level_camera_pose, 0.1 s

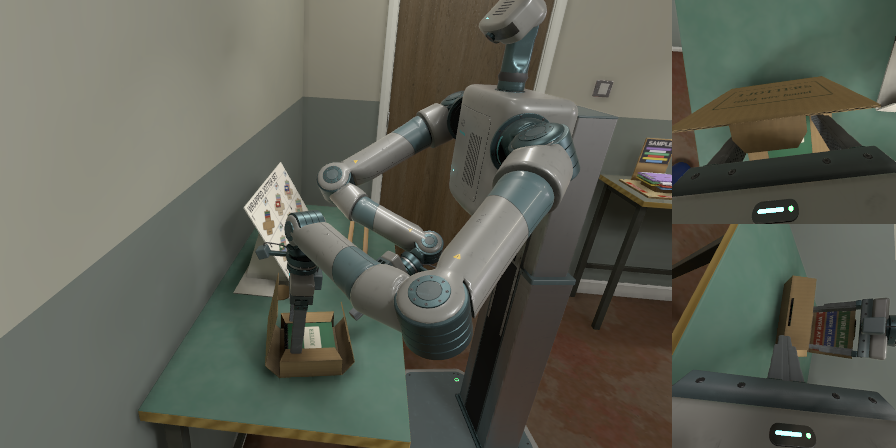R 80 620 830, -73 48 -49, -52 -85 -6, 0. L -61 618 752, -7 100 -1, -12 1 99, 98. Base. Camera 670, 2 42 91, 100 -5 0
R520655458427548451448415494000 L485654438493600499488501599098 B500500500

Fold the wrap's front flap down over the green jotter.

R518656453427546450450414494000 L485655438493600499488500599098
